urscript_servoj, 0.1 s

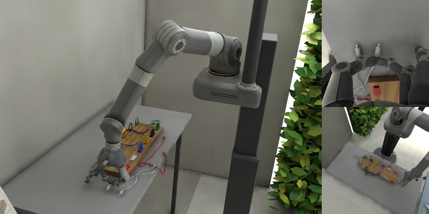R joints -67 72 -23 94 47 30 7, 412 399 28, 1 -1 -100, 99 -12 1, 0, tips 0 -8 158, 30 106 171, 0 10 160, -30 105 171. Torso joints 975. Base. Camera -93 1482 851, 26 -89 -37, -95 -30 6
servoj([-1.1743, 1.2536, -0.3971, 1.6410, 0.8270, 0.5217, 0.1231])
rq_move(255)
set_thumb([0.000, -0.008, 0.158])
set_index([0.030, 0.106, 0.171])
set_middle([0.000, 0.010, 0.160])
set_ring([-0.030, 0.105, 0.171])
set_torso([0.975])
set_base([0.000, 0.000, 0.0000])

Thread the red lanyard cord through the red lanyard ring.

servoj([-1.2023, 1.2892, -0.4407, 1.5881, 0.8238, 0.5291, 0.1927])
set_thumb([0.000, 0.003, 0.151])
set_index([0.030, 0.101, 0.174])
set_middle([0.000, -0.007, 0.150])
set_ring([-0.030, 0.101, 0.173])
set_base([0.000, 0.000, 0.0001])
